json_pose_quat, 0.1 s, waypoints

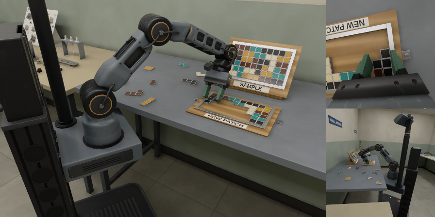R 510 -70 33, -49 -30 -82, -52 85 -1, 48. Base. Camera -66 -810 500, 37 79 -50, 90 -43 -1
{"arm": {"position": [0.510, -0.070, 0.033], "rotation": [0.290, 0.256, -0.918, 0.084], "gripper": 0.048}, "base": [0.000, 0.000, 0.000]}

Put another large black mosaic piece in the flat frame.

{"arm": {"position": [0.511, -0.071, 0.034], "rotation": [0.290, 0.253, -0.919, 0.083], "gripper": 0.054}, "base": [0.000, 0.000, 0.001]}
